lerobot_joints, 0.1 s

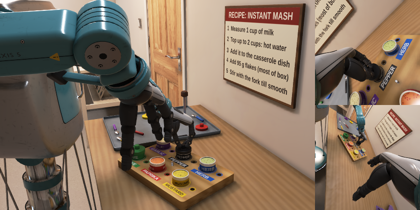R joints 71 94 -65 98 123 -71 -61, 375 -451 303, 0 0 -100, 50 87 0, 96, tips 15 -12 123, 21 106 124, 4 106 125. L joints 60 12 -88 89 19 -88 96, 483 24 82, 1 0 -100, -96 -27 -1, 9, tips 15 -34 124, 25 -58 126, 6 -58 125. Torso joints 384. Base. Camera 394 -923 530, 1 95 -31, 100 -2 -5
{"right_j1.pos": 70.8, "right_j2.pos": 93.9, "right_j3.pos": -65.4, "right_j4.pos": 98.4, "right_j5.pos": 123.2, "right_j6.pos": -70.7, "right_j7.pos": -60.5, "right_grip.pos": 100, "right_thumb_x.pos": 15.1, "right_thumb_y.pos": -12.0, "right_thumb_z.pos": 123.1, "right_index_x.pos": 21.2, "right_index_y.pos": 105.7, "right_index_z.pos": 124.2, "right_middle_x.pos": 4.1, "right_middle_y.pos": 106.3, "right_middle_z.pos": 125.3, "left_j1.pos": 60.0, "left_j2.pos": 12.1, "left_j3.pos": -87.6, "left_j4.pos": 89.5, "left_j5.pos": 19.0, "left_j6.pos": -88.2, "left_j7.pos": 96.1, "left_grip.pos": 9, "left_thumb_x.pos": 15.2, "left_thumb_y.pos": -34.1, "left_thumb_z.pos": 124.4, "left_index_x.pos": 25.0, "left_index_y.pos": -58.1, "left_index_z.pos": 125.9, "left_middle_x.pos": 5.8, "left_middle_y.pos": -57.9, "left_middle_z.pos": 125.0, "t1.pos": 383.7, "forward.pos": 0.0, "left.pos": 0.0, "turn_left.pos": 0.0}

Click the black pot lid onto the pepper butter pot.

{"right_j1.pos": 70.8, "right_j2.pos": 93.7, "right_j3.pos": -65.4, "right_j4.pos": 98.1, "right_j5.pos": 123.1, "right_j6.pos": -70.7, "right_j7.pos": -60.5, "right_grip.pos": 100, "right_thumb_x.pos": 15.0, "right_thumb_y.pos": -12.0, "right_thumb_z.pos": 123.1, "right_index_x.pos": 21.2, "right_index_y.pos": 105.6, "right_index_z.pos": 124.3, "right_middle_x.pos": 4.0, "right_middle_y.pos": 106.3, "right_middle_z.pos": 125.3, "left_j1.pos": 59.3, "left_j2.pos": 11.7, "left_j3.pos": -87.8, "left_j4.pos": 88.0, "left_j5.pos": 18.3, "left_j6.pos": -87.0, "left_j7.pos": 96.1, "left_grip.pos": 0, "left_thumb_x.pos": 16.3, "left_thumb_y.pos": -47.4, "left_thumb_z.pos": 120.1, "left_index_x.pos": 22.7, "left_index_y.pos": -49.1, "left_index_z.pos": 122.9, "left_middle_x.pos": 5.9, "left_middle_y.pos": -52.4, "left_middle_z.pos": 122.8, "t1.pos": 383.6, "forward.pos": 0.0, "left.pos": 0.0, "turn_left.pos": 0.0}
